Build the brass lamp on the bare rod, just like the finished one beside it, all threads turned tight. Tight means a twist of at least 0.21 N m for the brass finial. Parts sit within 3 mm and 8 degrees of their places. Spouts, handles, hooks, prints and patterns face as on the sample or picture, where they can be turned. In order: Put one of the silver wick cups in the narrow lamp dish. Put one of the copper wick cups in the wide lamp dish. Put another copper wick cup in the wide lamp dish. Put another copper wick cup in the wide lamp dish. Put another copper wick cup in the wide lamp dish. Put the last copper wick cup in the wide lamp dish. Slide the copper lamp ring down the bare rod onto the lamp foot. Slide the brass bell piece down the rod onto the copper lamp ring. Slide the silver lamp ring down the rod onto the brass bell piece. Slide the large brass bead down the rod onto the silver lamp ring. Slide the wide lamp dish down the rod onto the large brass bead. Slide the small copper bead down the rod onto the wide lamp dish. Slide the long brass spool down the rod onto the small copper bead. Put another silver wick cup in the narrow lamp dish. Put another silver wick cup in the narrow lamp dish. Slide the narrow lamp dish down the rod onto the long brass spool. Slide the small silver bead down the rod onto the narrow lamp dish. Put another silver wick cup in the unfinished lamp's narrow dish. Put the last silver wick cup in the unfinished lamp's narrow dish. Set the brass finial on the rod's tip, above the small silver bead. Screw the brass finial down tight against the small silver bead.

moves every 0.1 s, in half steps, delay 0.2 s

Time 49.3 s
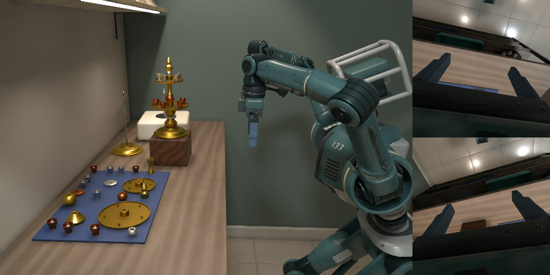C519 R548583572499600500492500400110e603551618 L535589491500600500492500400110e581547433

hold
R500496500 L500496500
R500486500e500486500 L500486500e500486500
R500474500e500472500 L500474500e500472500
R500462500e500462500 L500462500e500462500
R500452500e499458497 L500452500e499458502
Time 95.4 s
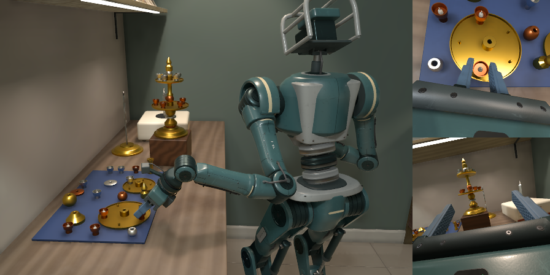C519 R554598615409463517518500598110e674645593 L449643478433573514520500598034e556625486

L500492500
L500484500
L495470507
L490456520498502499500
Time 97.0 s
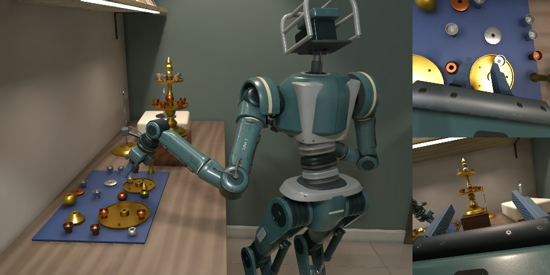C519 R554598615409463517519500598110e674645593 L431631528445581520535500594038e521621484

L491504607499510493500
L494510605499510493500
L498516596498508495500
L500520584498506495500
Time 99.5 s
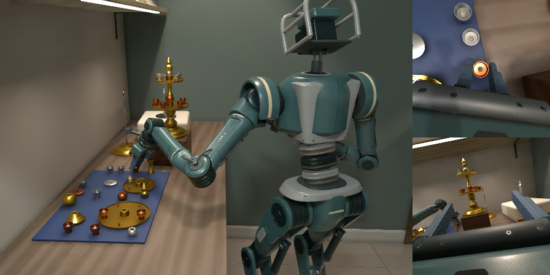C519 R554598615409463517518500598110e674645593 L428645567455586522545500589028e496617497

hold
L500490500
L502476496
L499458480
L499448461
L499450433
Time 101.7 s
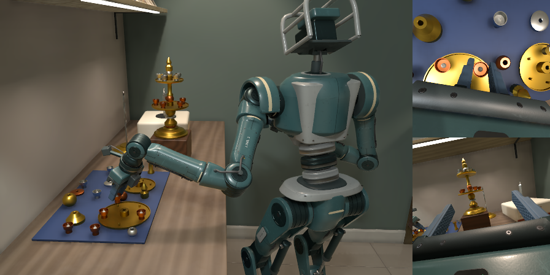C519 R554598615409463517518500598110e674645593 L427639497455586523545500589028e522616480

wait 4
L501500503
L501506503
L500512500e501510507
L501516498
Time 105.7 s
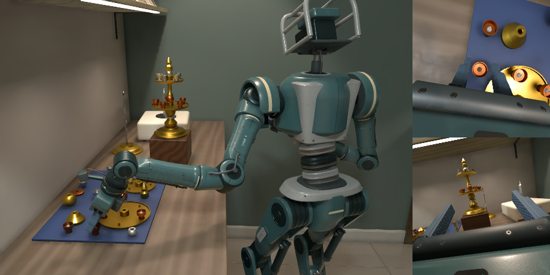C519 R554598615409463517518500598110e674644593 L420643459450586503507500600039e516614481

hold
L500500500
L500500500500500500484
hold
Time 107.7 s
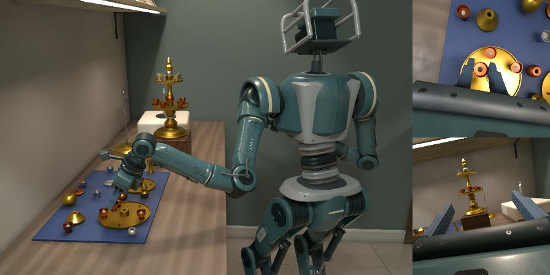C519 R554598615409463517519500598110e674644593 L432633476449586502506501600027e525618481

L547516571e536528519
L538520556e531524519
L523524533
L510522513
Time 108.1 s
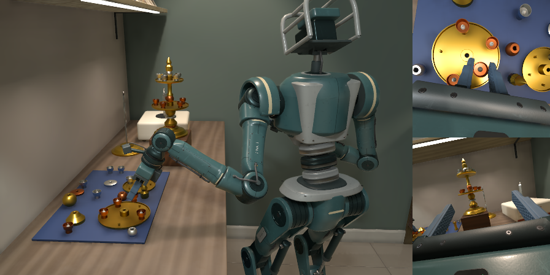C519 R554598615409463517519500598110e674645593 L443636492449586503507501600027e535625484

L503514503
hold
hold
hold
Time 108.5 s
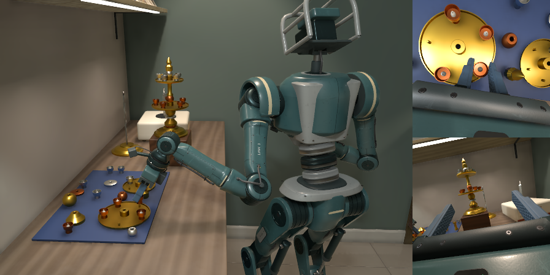C519 R554598615409463517518500598110e674645593 L445639495450586503507501600027e538628487

L498500499
hold
L498504499
L500510500
L500518500
L500520500
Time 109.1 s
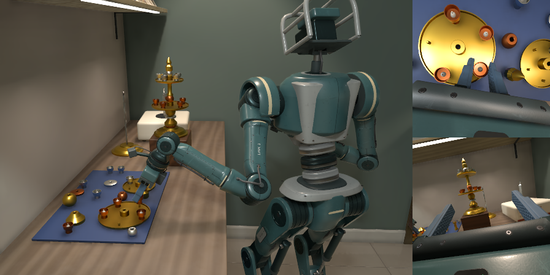C519 R554598615409463517518500598110e674645593 L444640495450586503507501600027e538628487

L500514500
hold
hold
L500500500501500498511
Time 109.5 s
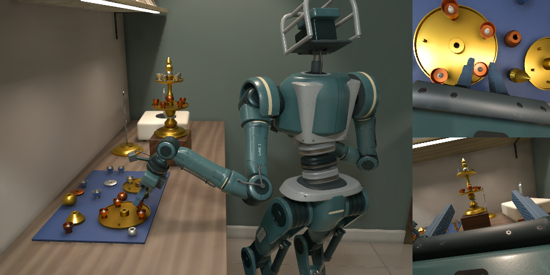C519 R554598615409463517518500598110e674645593 L444643495450586503507501600027e539629488

hold
hold
hold
L500498500
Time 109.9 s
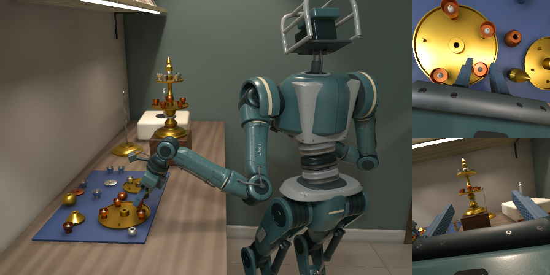C519 R554598615409463517518500598110e674645593 L445643495450587503507500600037e539629488

L500490500
L498478499
L488466493499502502500
L473460481500506504500
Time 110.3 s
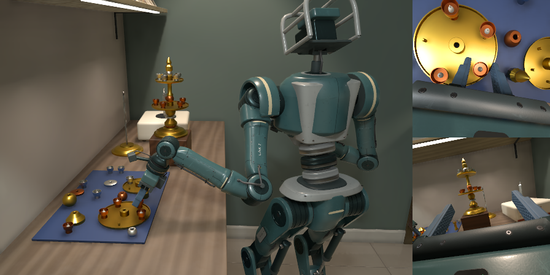C519 R554598615409463517518500598110e674645593 L445642495450587503507500600038e539628487

L450472463501508507500
L429488445503512510500
L417496438504514512500e450482495
L415498438503514514500e445480497
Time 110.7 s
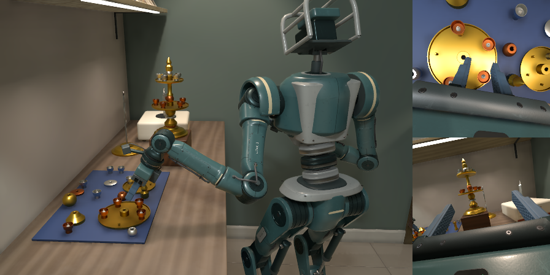C519 R554598615409463517518500598110e674645593 L439635491448585505510500599038e533625484

L417498438501514513500e441474496
L418496436501514513500e439468497
L419496439501512513500e434464499
L425498441502512512500e433460505
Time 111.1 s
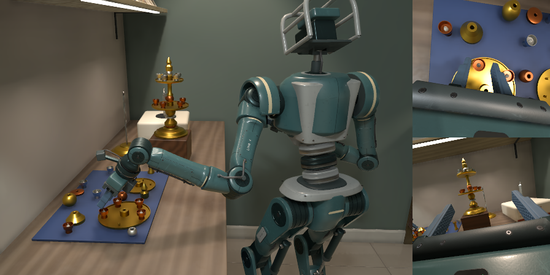C519 R554598615409463517518500598110e674644593 L421635478442580513521499598038e521619483

L433504447502510512500
L445508456501508509500
L466516473500504506500
L485518490498502504500
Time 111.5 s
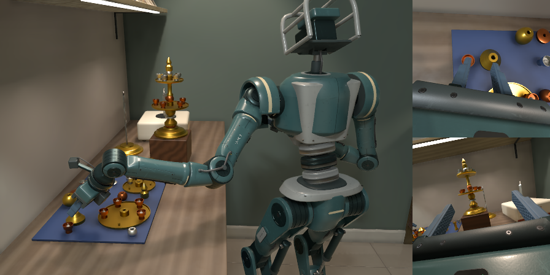C519 R554598615409463517518500598110e674644593 L405634465437575521530499595038e507611483

L497514497
hold
L501502498
hold
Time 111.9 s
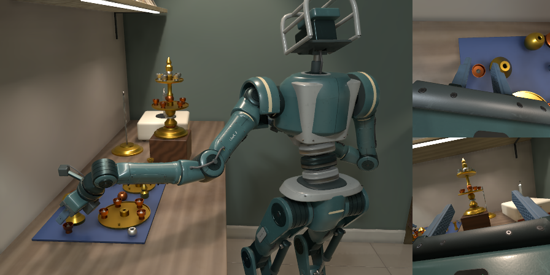C519 R554598615409463517518500598110e674644593 L400637462435573522533500594038e502607485

L500502500
L500506500
L500512500
L498520499
L500526500
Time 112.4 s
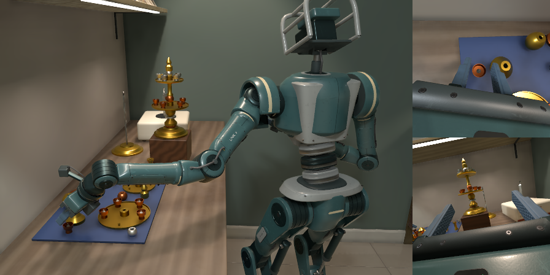C519 R554598615409463517518500598110e674644593 L400638462435573522533500594038e502608485

L500522500
L500516500
L500508500
hold
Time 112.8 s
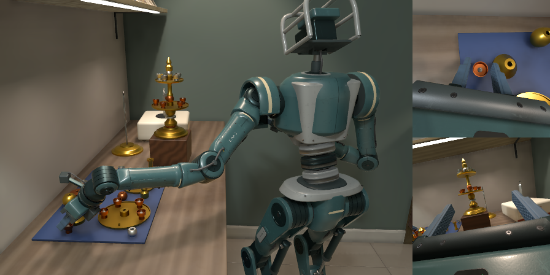C519 R554598615409463517518500598110e674644593 L400643462435573522533500595038e501609486

hold
L500500500500500500484
hold
hold
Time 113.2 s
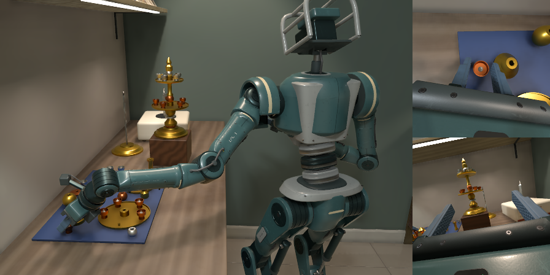C519 R554598615409463517518500598110e674644593 L400644462435573522533500594038e501609486

hold
hold
L500500500500500500494
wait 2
L500490500
L502480501
L520470504
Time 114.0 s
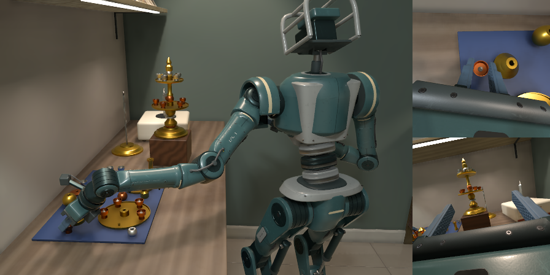C519 R554598615409463517518500598110e674644593 L400644462435573522533500594027e501609486

L542468508e542524487
L568476513e567540488
L588490516e586548490
L600498519e593548495
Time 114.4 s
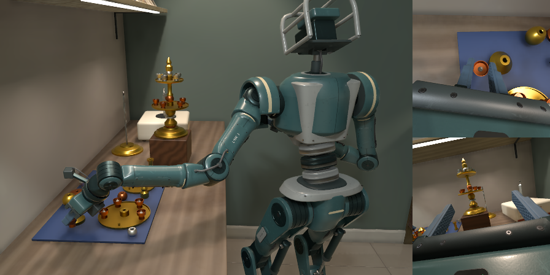C519 R554598615409463517518500598110e674644593 L406637463435573522532501595027e510613483

L599498521e589540499
L586498518e576530503
L569502515e561522505
L541510510e538516507
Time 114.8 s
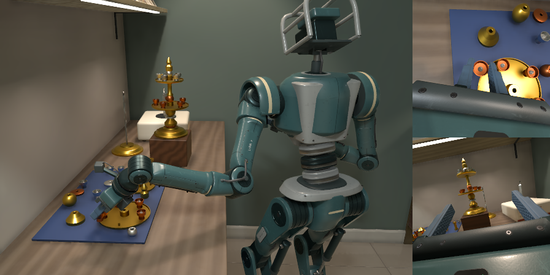C519 R554598615409463517519500598110e674644593 L424636466435573521532501595027e526621483

L517516505e517510507
L504512502
hold
L500502500
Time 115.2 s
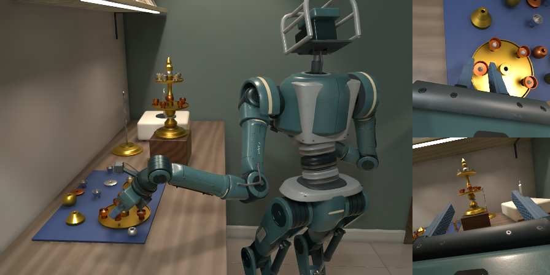C519 R554598615409463517519500598110e674645593 L434638468435573522533501595027e535625484

L500500500
L500502500
L500504500
L500512500
L500518500
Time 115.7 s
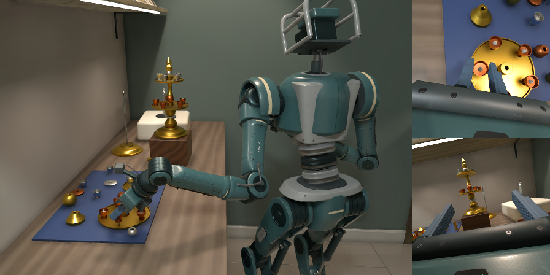C519 R554598615409463517518500598110e674644593 L435639468435573522533501595027e535625484

L500520500
L500512500
hold
hold
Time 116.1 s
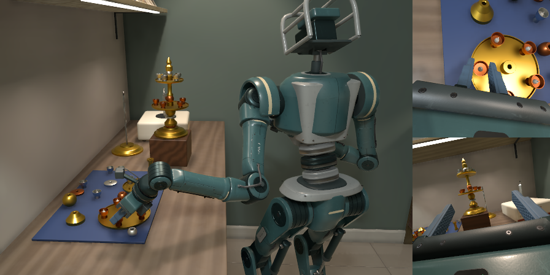C519 R554598615409463517518500598110e674644593 L435642468435573522533501595027e536626485

L500502500500500500511
hold
hold
hold
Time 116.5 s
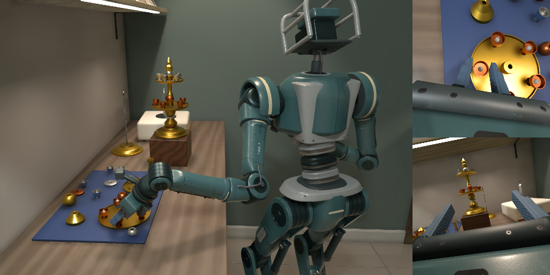C519 R554598615409463517518500598110e674644593 L435643468435573522533501595037e536626485

L500494500
L500482500
L493470506500502500519
L484460519500506500500
L465462540502514501500e461488495
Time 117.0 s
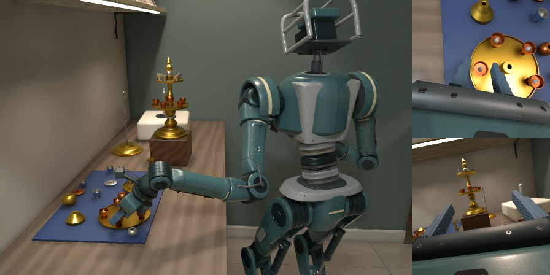C519 R554598615409463517518500598110e674644593 L435641468435573522533501595038e536625485

L442476563501520503500e442492505
L430488577501524503500e433490510
L426490582501524503500e430486513
L426490582503522503500e429486516
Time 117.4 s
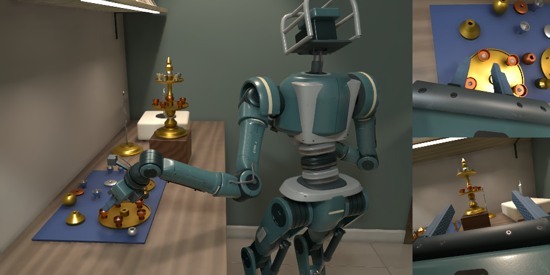C519 R554598615409463517518500598110e674644593 L425634479437572530543500590049e524622484

L424494581502520505500e429486521
L425500579502518505500e432486524
L426504580503514503500e432484530
L427508578501512503500e434484536
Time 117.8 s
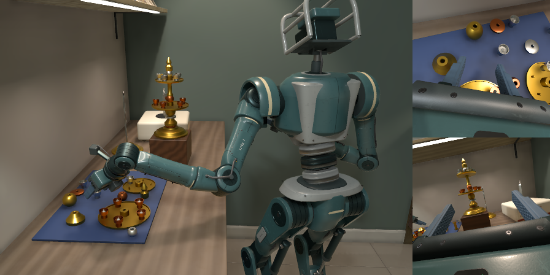C519 R554598615409463517519500598110e674644593 L411633494441570540556500583057e512620487

L425512578501510503500
L432518572503508503500
L443522561503506503500
L459526542
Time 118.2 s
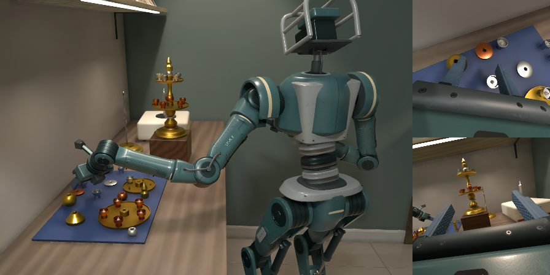C519 R554598615409463517519500598110e674645593 L395634512444568547564500577057e498616495

L478526521
L493520506
hold
hold
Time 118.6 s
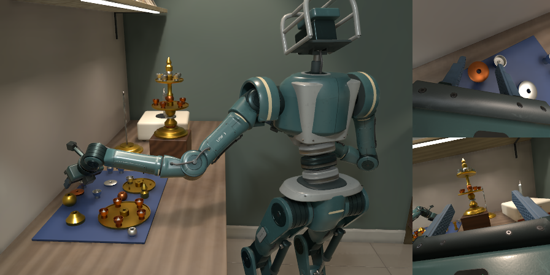C519 R554598615409463517518500598110e674644593 L385640521445567549566500575057e490613501

hold
L500502500
hold
L500506500
L502512501
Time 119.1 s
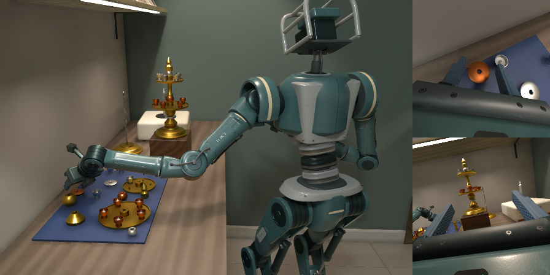C519 R554598615409463517518500598110e674644593 L385641521444567549566500575057e490614501

L502520501
L500524500
L500522500
L500518500
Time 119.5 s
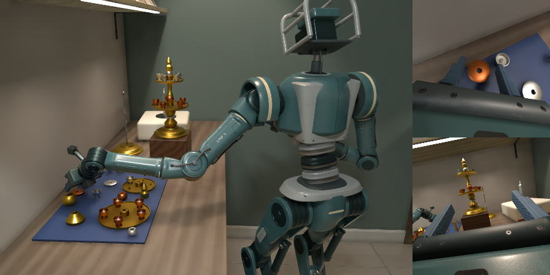C519 R554598615409463517518500598110e674644593 L385643521444567549566500575057e490615501

hold
hold
L500500500
L500500500500500500480
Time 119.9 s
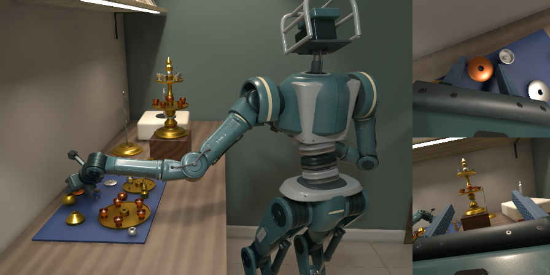C519 R554598615409463517518500598110e674644593 L385647521444567549566500575057e490615502

hold
hold
hold
hold
hold
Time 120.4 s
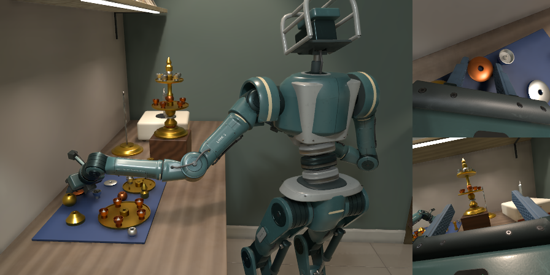C519 R554598615409463517518500598110e674644593 L385647521444567549566500575048e490615502

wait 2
L500490500
L500476500
L498454504500502500500
L500438511500504500500e491486496
L502430533500510500500
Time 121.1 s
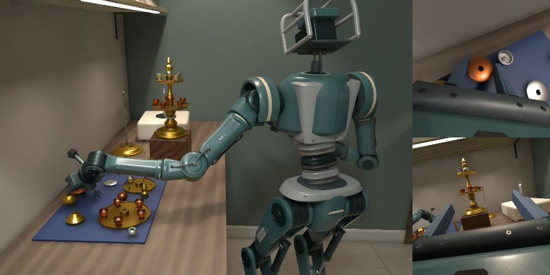C519 R554598615409463517518500598110e674645593 L385644521445567549566500575048e490614501

L502432559500514500500
L503448583500518500500
L507468600500522500500
L510484608502522501500
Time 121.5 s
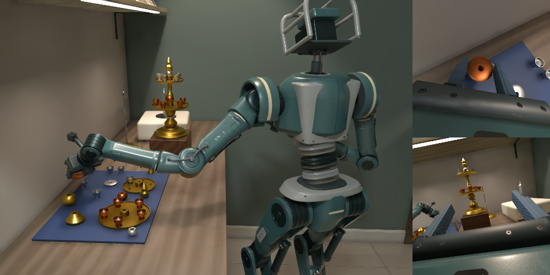C519 R554598615409463517518500598110e674645593 L385631528448567552571500571048e487611501

L512492609502520501500
L514498609500520500500
L513498611500518500500e479494535
L514496609502518501500
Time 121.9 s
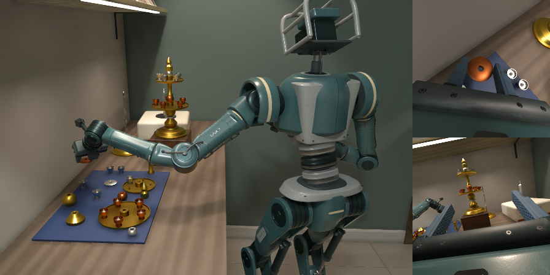C519 R554598615409463517519500598110e674645593 L388627554458567561582500557048e482608507

L514492609502520501500
L515484607500520500500
L515476606500518500500
L517464602502518501500
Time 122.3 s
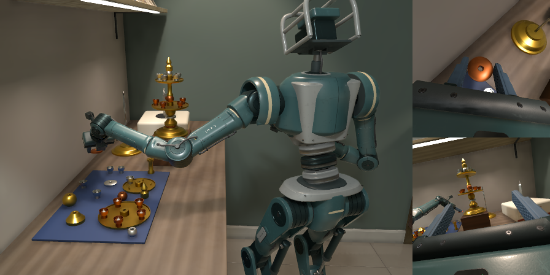C519 R554598615409463517519500598110e674644593 L390626575465567566588500547048e478606513

L518454598502518501500
L520442588502516501500e473462545
L522432580500516500500e479462546
L522422567500514500500e479462546
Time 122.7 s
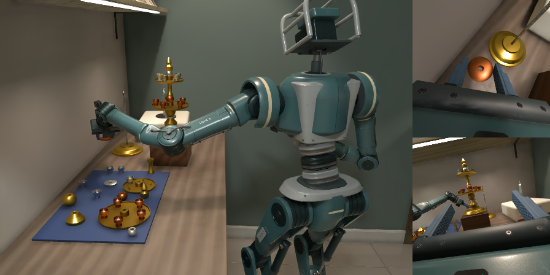C519 R554598615409463517519500598110e674644593 L394619597475567570594500534048e471598522

L523416555502512501500
L525410545502510501500
L526402537500508500500
L528396527500508500500
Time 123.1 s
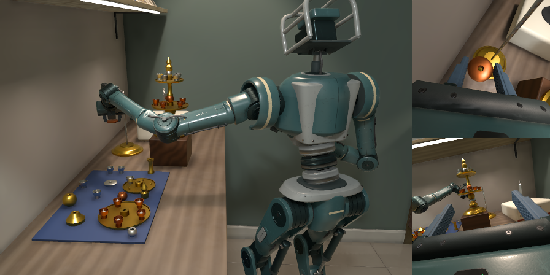C519 R554598615409463517519500598110e674645593 L399604612482567572597500524048e467591532

L528396520502506501500
L526406515502504501500
L523422512503504499500
L516452509
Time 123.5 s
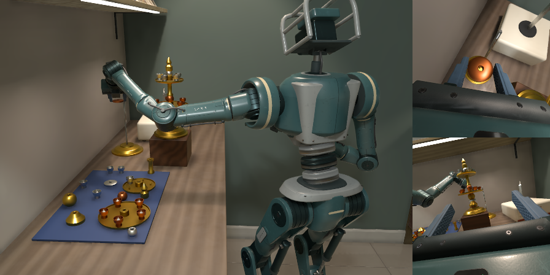C519 R554598615409463517519500598110e674645593 L405583618486567573598500519048e465583540

L507478503500502500500
L504494502
hold
hold
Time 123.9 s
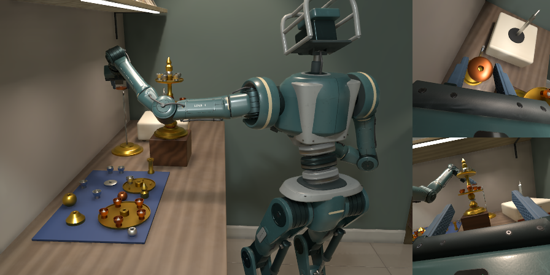C519 R554598615409463517519500598110e674645593 L408572620488567573599499517048e465579545

L500498500
L499498502
L499500508
L497502518
L495504535
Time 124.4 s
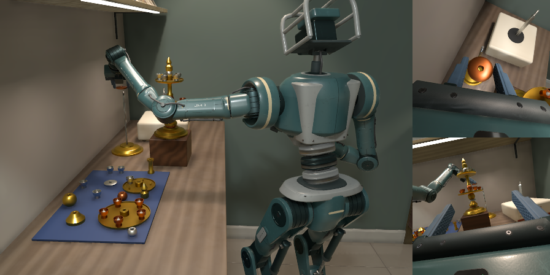C519 R554598615409463517518500598110e674645593 L408571620488567573599499517048e465579546

L494506547
L492506553
L492506551
L495504539
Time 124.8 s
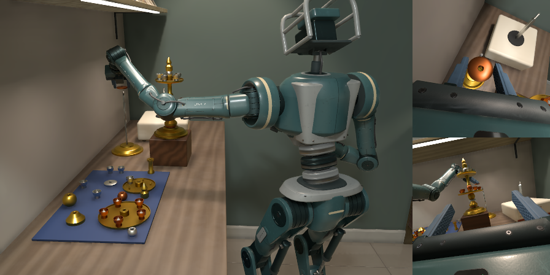C519 R554598615409463517519500598110e674645593 L407572627488567573599499517048e465577551

L497502524
L498504510
L499508502
L500512500
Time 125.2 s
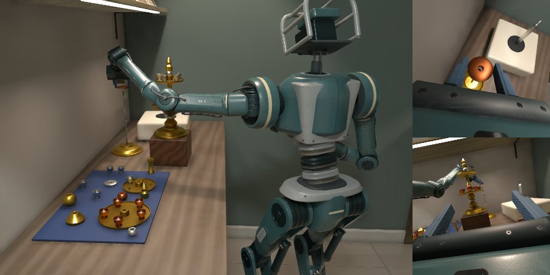C519 R554598615409463517519500598110e674645593 L406574636488567573599499517048e467575559

L500514500
L500518500
L501518498
L501512498
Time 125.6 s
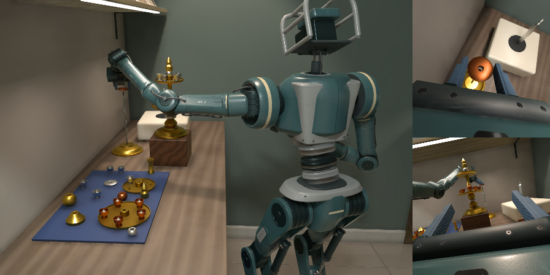C519 R554598615409463517518500598110e674645593 L406576636488567573599499517048e467576559

hold
hold
hold
hold
